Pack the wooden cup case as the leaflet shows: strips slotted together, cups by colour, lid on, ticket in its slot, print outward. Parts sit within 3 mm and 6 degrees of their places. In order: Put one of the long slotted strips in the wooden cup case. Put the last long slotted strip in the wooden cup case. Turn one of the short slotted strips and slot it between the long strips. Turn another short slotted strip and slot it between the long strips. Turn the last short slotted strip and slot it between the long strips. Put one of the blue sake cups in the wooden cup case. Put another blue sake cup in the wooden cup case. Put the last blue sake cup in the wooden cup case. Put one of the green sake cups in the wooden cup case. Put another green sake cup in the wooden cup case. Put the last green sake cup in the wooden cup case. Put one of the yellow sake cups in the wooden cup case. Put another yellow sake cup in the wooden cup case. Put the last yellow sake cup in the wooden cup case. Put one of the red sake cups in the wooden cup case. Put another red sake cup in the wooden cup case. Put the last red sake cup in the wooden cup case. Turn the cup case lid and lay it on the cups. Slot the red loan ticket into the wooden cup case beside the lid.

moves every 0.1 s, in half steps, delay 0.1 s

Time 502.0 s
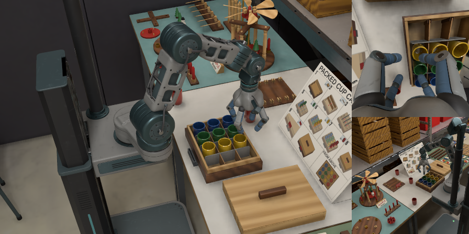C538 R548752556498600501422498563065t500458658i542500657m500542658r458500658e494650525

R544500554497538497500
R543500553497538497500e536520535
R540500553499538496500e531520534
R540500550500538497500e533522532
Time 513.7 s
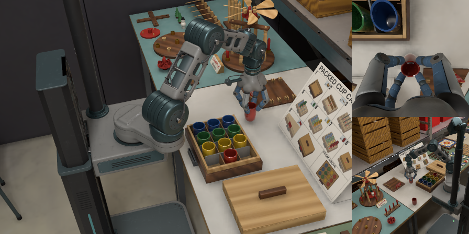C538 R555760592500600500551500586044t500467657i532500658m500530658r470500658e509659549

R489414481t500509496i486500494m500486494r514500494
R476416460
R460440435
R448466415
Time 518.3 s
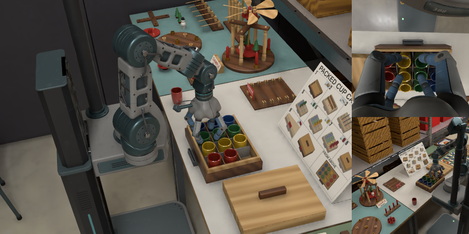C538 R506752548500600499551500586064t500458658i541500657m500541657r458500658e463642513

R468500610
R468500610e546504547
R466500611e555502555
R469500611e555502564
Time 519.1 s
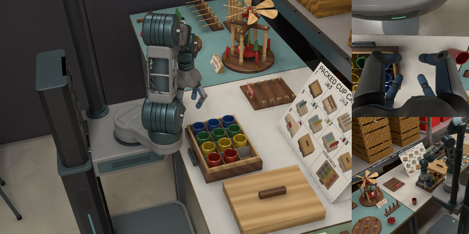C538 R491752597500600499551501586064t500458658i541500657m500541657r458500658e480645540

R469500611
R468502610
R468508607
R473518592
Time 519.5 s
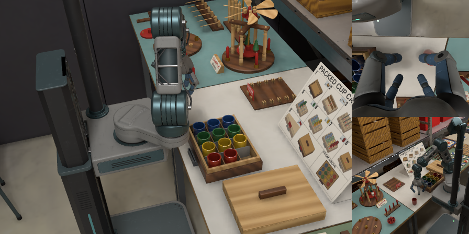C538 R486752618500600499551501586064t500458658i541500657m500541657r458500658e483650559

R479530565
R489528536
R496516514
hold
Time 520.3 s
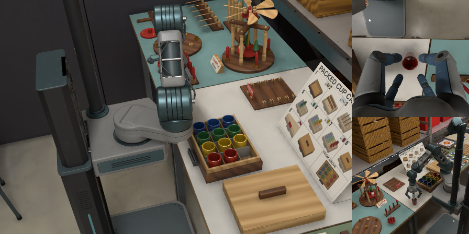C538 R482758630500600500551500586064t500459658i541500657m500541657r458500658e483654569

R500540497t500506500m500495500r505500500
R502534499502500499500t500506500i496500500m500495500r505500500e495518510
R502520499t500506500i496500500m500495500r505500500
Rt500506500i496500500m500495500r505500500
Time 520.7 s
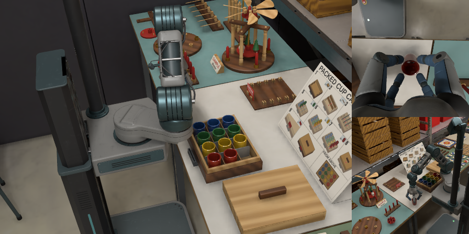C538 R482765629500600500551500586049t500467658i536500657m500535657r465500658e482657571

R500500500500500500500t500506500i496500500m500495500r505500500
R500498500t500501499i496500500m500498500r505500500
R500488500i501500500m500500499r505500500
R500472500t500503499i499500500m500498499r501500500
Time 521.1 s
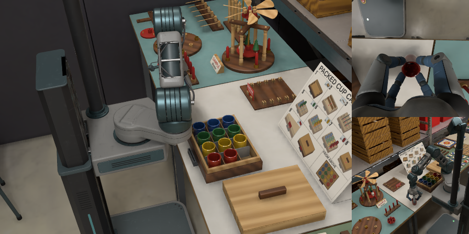C538 R482765629500600500551500586044t500470658i533500658m500533658r470500658e482657571

R500446500t500507499i494500498m500492498r505500498
R502426499t500510497i487500496m500487496r510500496
R513414481t500511496i484500494m500484494r514500494
R524418458
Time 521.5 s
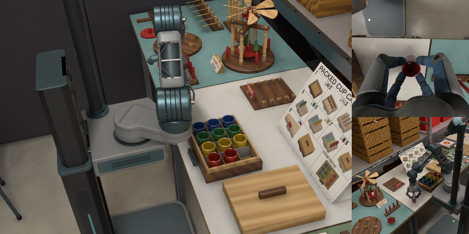C538 R483751628500600501551499586041t500472658i532500657m500532658r471500657e483652564

R541440431
R550468414
R557488406
R560496404
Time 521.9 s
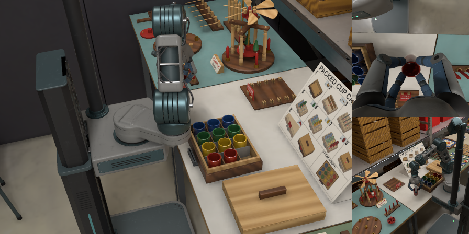C538 R493742612500600501551499586041t500472658i532500657m500532657r471500657e483646547

R560498404
R558500405
R558500405
R558500405
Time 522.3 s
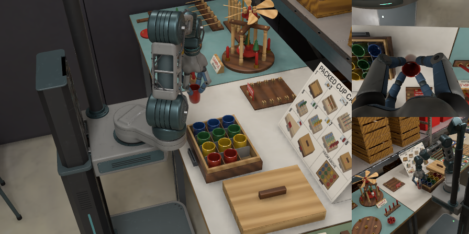C538 R503742594500600501551499586041t500472658i532500657m500532657r471500657e481643532

R557500404
R557500404
R558500405
R558498405
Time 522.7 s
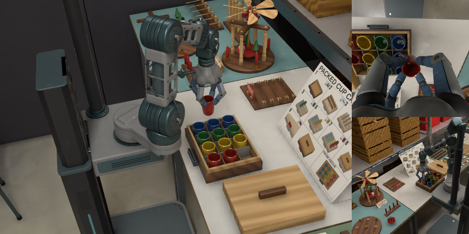C538 R516742574500600501551499586041t500472658i532500657m500532657r471500657e478642522

R558498405
R558500405
R558500405
R558500405
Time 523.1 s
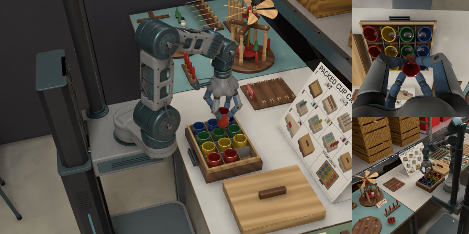C538 R528742554500600501551499586041t500472658i532500657m500532657r471500657e476642517

R557500406
R555502411
R545508427m501485495e521512487
R532512449m501485495e516512488
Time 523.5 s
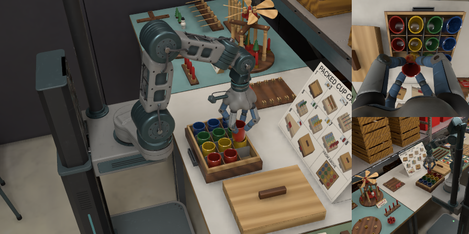C538 R540743535500600501551500586041t500472658i532500657m500532657r471500657e480644514

R516508473m501485495
R506502492m501485494
Rm501485494
Rm501485494
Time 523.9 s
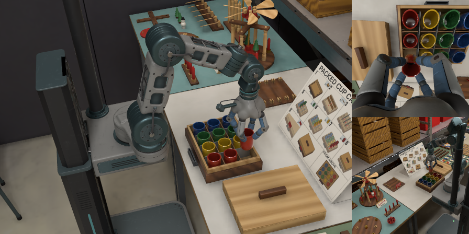C538 R543744530500600500551500586041t500472658i532500657m500532657r471500657e481645513

Rm502485495
R500512500m502485495
R499534498m502485495
R500558497m502485494
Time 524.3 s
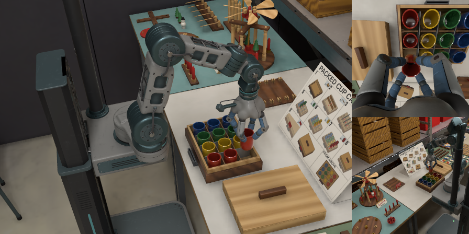C538 R543747530500600500551500586041t500472658i532500657m500532658r471500657e483645514

R502574499m502485494
R500572500i485501494m502485494
R498556501500500500500i485501494m502485494
R500534500i485501494m502485495
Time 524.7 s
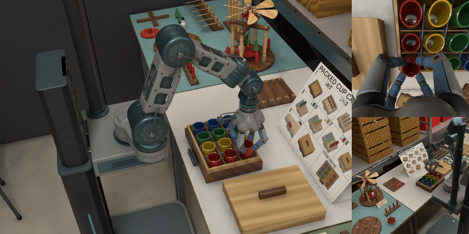C538 R543760529500600500551500586041t500472658i532500657m500531657r471500657e491648516

R500514500i485501494m502485494
Ri485501494m502485494
Ri485501494m502485494r512501495
Ri485501494m502485494r512501495
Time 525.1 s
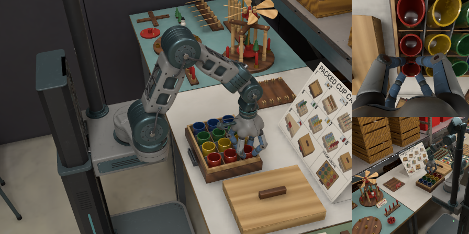C538 R543763529500600500551500586041t500472658i531500657m500532657r471500657e492649516

Rt500507497i489501496m502489496r509501496
Rt500502499i496500499m501496499r503500499
Rt500499500i501500500m500501500r499500500
R500498500t500497500i503500500m500503500r497500500
Rt500495500i505500500m500505500r495500500
R500488500t500490500i509500500m500509500r491500500
R500478500t500492500i506500500m500505500r493500500
R500472500i502500500m500502500r496500500
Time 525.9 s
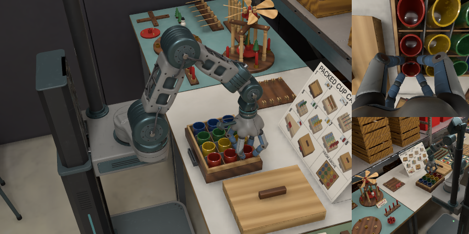C538 R543762529500600500551500586056t500464658i539500658m500539658r464500657e490648516

R500474500t500499500
R500482500
Ri499500500
Rm500499500
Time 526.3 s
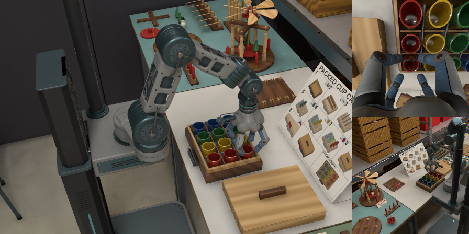C538 R542757529500600500551500586059t500461658i539500658m500539658r462500657e488647515

hold
hold
R505486488t500503499i497500499m500496499r503500499
R511472470t500506499i492500498m500492498r508500498
R519472442t500502499i497500499m500497499r502500499
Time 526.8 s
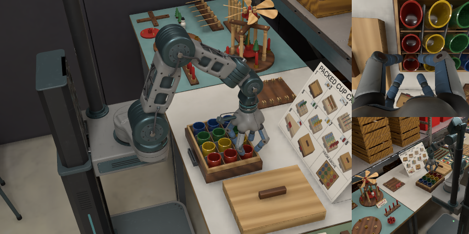C538 R543755528500600500551500586056t500463657i538500657m500537657r463500657e487647514

R525482418t500504499i493500498m500493498r506500498
R530490403500502500500t500499501i502500501m500502501r498500501
R530496400500504500500
R532500399
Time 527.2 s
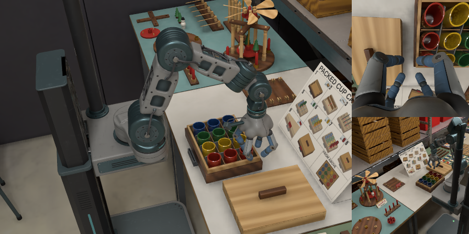C538 R549752511500600501552500585049t500465657i533500656m500533656r467500656e489648508

R532502399498504501500e523524462
R530510403497504500500
R527520411499504498500
R522532436
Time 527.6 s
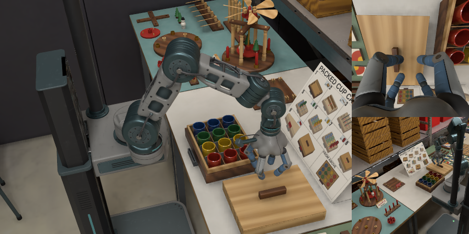C538 R555753490499600500554500584052t500464658i536500657m500535657r465500657e494653500

R513536463
R505524485
R502508496
hold
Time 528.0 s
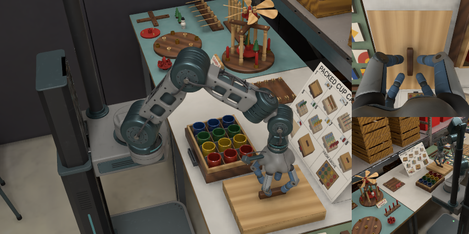C538 R557759483500600500555500584052t500464658i536500657m500535657r465500657e498656497

hold
R498518501t500506500i496500500m500495500r504500500
R498536501
R500540500t500506500i496500500m500495500
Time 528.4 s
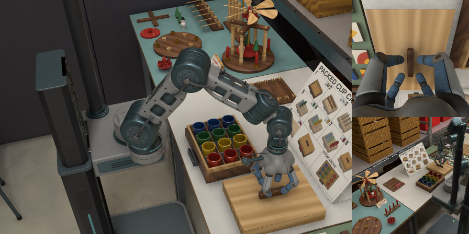C538 R557764483500600500555500584043t500469658i533500657m500531657r468500657e499657497

R500532500t500506499i496500500m500495500r504500500
R498518501t500506499i496500500m500495500r504500500
Rt500505500i496500500m500495500r504500500
R500500500t500504500i496500500m500495500r504500500
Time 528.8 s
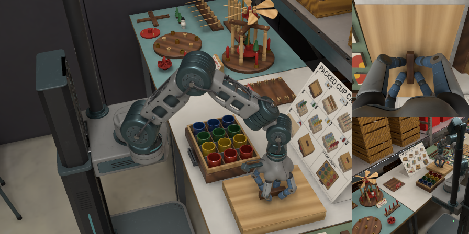C538 R557767483500600500555500584033t500475657i529500657m500527657r471500657e501659497

Rt500499500i496500500m500495500r504500500
Ri496500500m500495500r504500500
Ri496500501m500500499r504500501
Ri496500500m500501499r499500500
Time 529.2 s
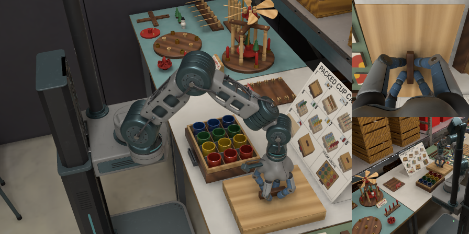C538 R557767483500600500555500584032t500474657i524500658m500524658r475500658e501659497

Ri498500500
Rt500510495i484500492m500482492r516500492
Rt500519491i472500484m500469484r529500484
Rt500517492i474500485m500473486r527500486
R500496500t500518491i473500483m500471483r529500483
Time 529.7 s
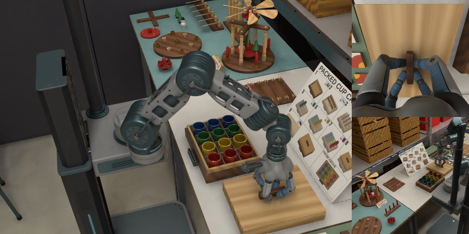C538 R557767483500600500555500584025t500477656i521500656m500521656r477500656e501659497

R500486500i472500483m500471483r530500483
R500472500t500518491i472500482m500470482r530500482
R500448500500498500500i471500482m500469482r531500482
R500424503500494500500t500520489i469500480m500467479r533500479
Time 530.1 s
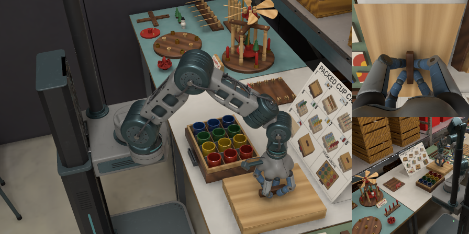C538 R557762483500600500554500584024t500477656i521500656m500520656r477500656e499656497

R497416508500484500500t500523488i466500477m500464476r537500476
R492422518500472500500t500525486i463500474m500461473r539500473
R484442530500464500500t500524486m500461472
R479462539500462500500
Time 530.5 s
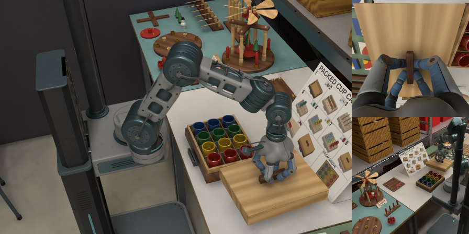C538 R555746486500600500539500592024t500478655i520500656m500520656r478500656e491651500

R475478545500462500500
R477484546500464500500
R475490548500464500500
R474494549501464502500
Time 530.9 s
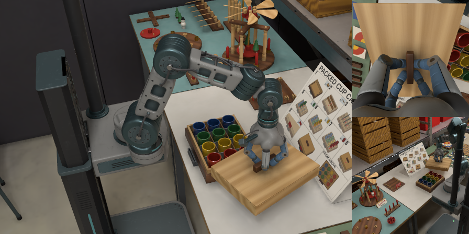C538 R550743497501600500509500600024t500478655i520500656m500520656r478500656e485647504

R474496549500464503500
R474498549498462501500
R475498551500462500500
R474498549501464502500
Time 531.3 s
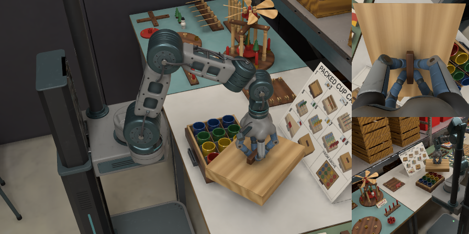C538 R545743506500600499486501599024t500478655i520500656m500520656r478500656e480645507

R474498549501464502500
R474498549500464500500
R474498549500464500500
R474498549501462502500
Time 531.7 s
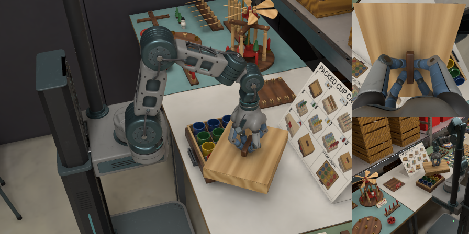C538 R539743516500600499460501592024t500478655i520500656m500520656r478500656e476644509

R475498551501462502500
R474498549500464500500
R475498548500464500500
R474498549500464500500
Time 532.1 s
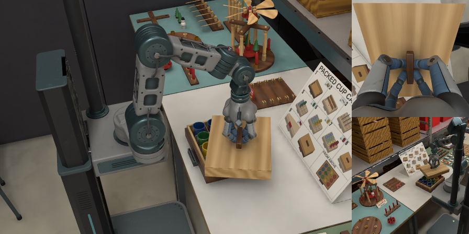C538 R534743527500600499437500578024t500478655i520500656m500520656r478500656e472643511

R475498551501464502500
R473498552501464502500
R467502560500466500500t500523487i464499474m500461471r539499472
R464506568500470500500
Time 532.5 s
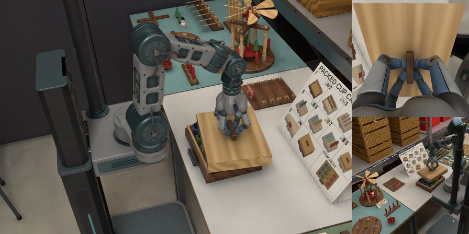C538 R528743538500600499419500559024t500478655i520500656m500520656r478500656e471642512

R467512563501480502500
R475518548
R487514525
R494504508500500500500
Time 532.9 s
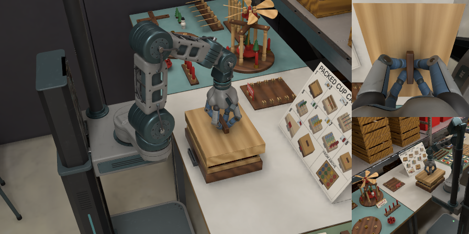C538 R523746548499600500414500551024t500478655i520500656m500520656r478500656e472642515

hold
hold
hold
R500506500503500500500
R500516500i464499475r539499472
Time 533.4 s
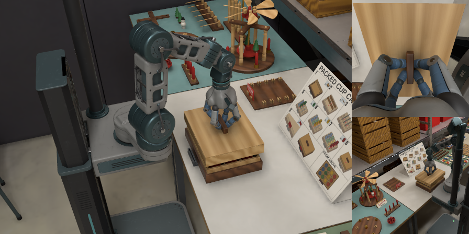C538 R522747548500600500414500551024t500478655i520500656m500520656r478500656e472642515

R499530498501498502500
R500538500e517510514
R500540500i464499475r539499472
R497532500i464499475r539499472
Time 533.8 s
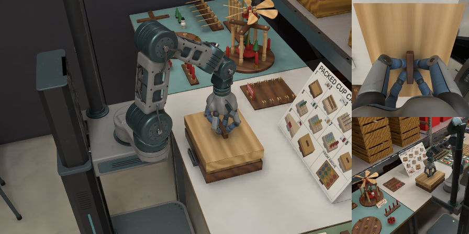C538 R522754548499600501414499551023t500478655i520500656m500520656r478500656e476644517

R500518500i464499475r539499472
Ri464499475r539499472
Ri464499475r539499472
Ri464499475r539499472
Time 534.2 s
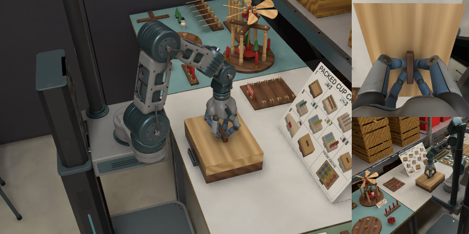C538 R522757548499600501414499551023t500478655i520500656m500520656r478500656e477644518

Ri464499475r539499472
R500500500t500512494i480499489m500478487r522499488
Rt500501500i501500500m500500499r501500500
R500498500t500498500i502500500m500502500r498500500
Rt500496500i504500500m500504500r496500500
Rt500489500i512500500m500513500r489500500
Rt500473501i528500500m500528500r474500500
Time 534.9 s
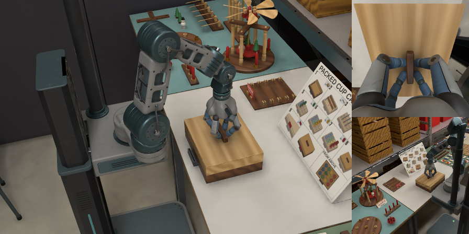C538 R522756548499600501414499551041t500469656i529500657m500529657r470500657e477644518

R502488506t500471501i531500500m500531500r470500500
R506470513t500482501i521500500m500520500r480500500
R516458534500502500500i509500500
R528458560500506500500r499500500
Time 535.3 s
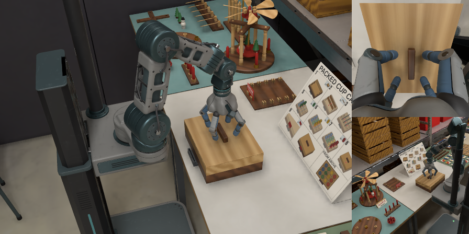C538 R525750553499600501414499551088t500446657i554500657m500553657r446500657e476644518

R540468584500514500500
R546484597499522498500
R546494600500528497500
R546500600500532497500
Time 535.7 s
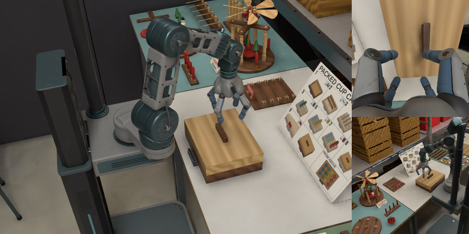C538 R534747573500600501424500565088t500446657i554500657m500553657r447500657e486646528

R546500600502534496500
R549500600502534496500
R548500599502532496500e549530569
R546500600502532496500e546534569
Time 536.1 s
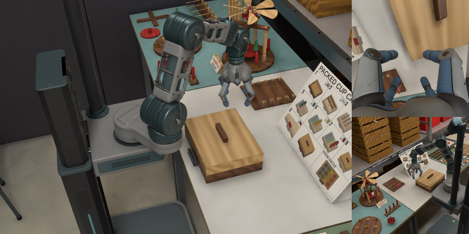C538 R543747591502600501440501580088t500446657i554500657m500553657r447500657e497650543

R546500600502532496500
R546500600505534496500
R548504601505534496500
R548506599505532496500
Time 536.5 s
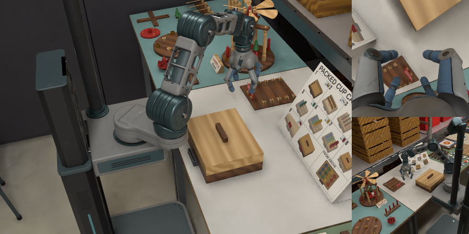C538 R553747612504600501461500592088t500446657i554500657m500553657r447500657e507657558

R543520593503528497500
R539540582503522497500
R530556559500514497500
R515558529500506497500
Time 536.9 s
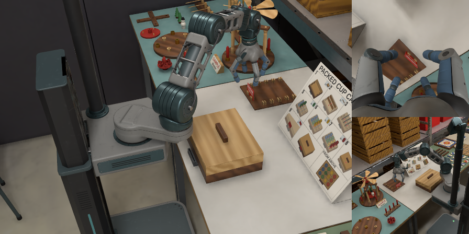C538 R561754629506600501477500597088t500446657i554500657m500553657r447500657e515666574

R504544507
R500522497
hold
hold
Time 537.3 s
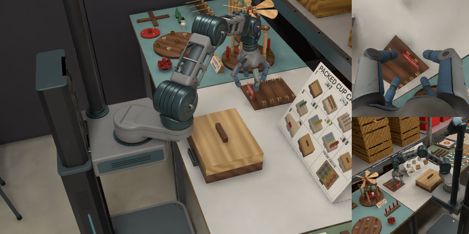C538 R561760630506600501477500597088t500446657i554500657m500553657r447500657e516669576

hold
Ri517500500m500500501r509500502
Ri515500500r507500503
Ri518500499r517500497
Ri513500499r517500496
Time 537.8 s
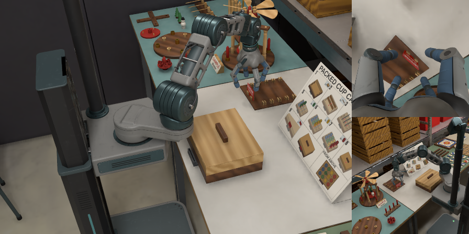C538 R561760630507600501477500597089t500446657i568500657m500554658r455500659e516669576

Ri511500499r517500496
Ri508500500r516500495
Ri507500500r516500494
Ri506500500r516500493
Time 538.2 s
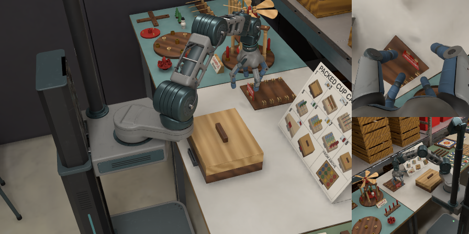C538 R561760630507600501477500597088t500446657i579500657m500554658r473500654e516669576

Ri506500499r515500492
Ri506500499r514500491
Ri506500499r514500491
Ri505500500r513500490
